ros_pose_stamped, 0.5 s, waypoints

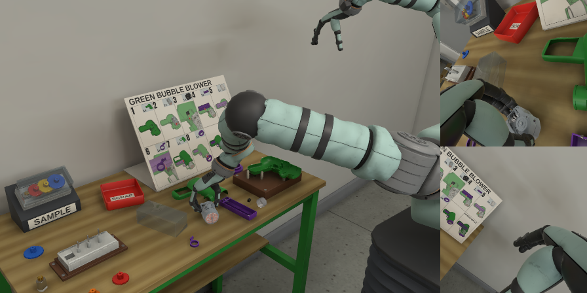R 553 -70 430, 0 0 -100, 100 0 0, 81, tips 13 -10 103, 18 89 104, 3 90 105. L 537 371 32, -4 -12 -99, -41 -90 12, 33, tips 13 -17 104, 17 -62 105, 3 -62 105. Base. Camera -264 932 674, 72 -54 -43, -59 -81 2
right_pose: {position: {x: 0.5525, y: -0.0702, z: 0.4299}, orientation: {x: 0.707, y: 0.707, z: 0.000, w: 0.001}}
right_gripper: {position: 0.0806}
right_thumb: {thumb_x: 0.0127, thumb_y: -0.0104, thumb_z: 0.1033}
right_index: {index_x: 0.0178, index_y: 0.0890, index_z: 0.1043}
right_middle: {middle_x: 0.0034, middle_y: 0.0896, middle_z: 0.1053}
left_pose: {position: {x: 0.5373, y: 0.3705, z: 0.0322}, orientation: {x: 0.976, y: -0.210, z: -0.009, w: 0.061}}
left_gripper: {position: 0.0330}
left_thumb: {thumb_x: 0.0127, thumb_y: -0.0166, thumb_z: 0.1044}
left_index: {index_x: 0.0173, index_y: -0.0620, index_z: 0.1052}
left_middle: {middle_x: 0.0033, middle_y: -0.0623, middle_z: 0.1054}
base: {forward: 0.0000, left: 0.0000, turn_left: 0.000}

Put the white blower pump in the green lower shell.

right_pose: {position: {x: 0.5526, y: -0.0702, z: 0.4299}, orientation: {x: 0.707, y: 0.707, z: 0.000, w: 0.001}}
right_thumb: {thumb_x: 0.0126, thumb_y: -0.0103, thumb_z: 0.1033}
left_pose: {position: {x: 0.5370, y: 0.3711, z: 0.0509}, orientation: {x: 0.976, y: -0.210, z: -0.009, w: 0.061}}
left_gripper: {position: 0.0180}
left_thumb: {thumb_x: 0.0158, thumb_y: -0.0455, thumb_z: 0.0952}
left_index: {index_x: 0.0168, index_y: -0.0427, index_z: 0.1001}
left_middle: {middle_x: 0.0035, middle_y: -0.0510, middle_z: 0.1024}
base: {forward: 0.0000, left: -0.0001, turn_left: 0.000}
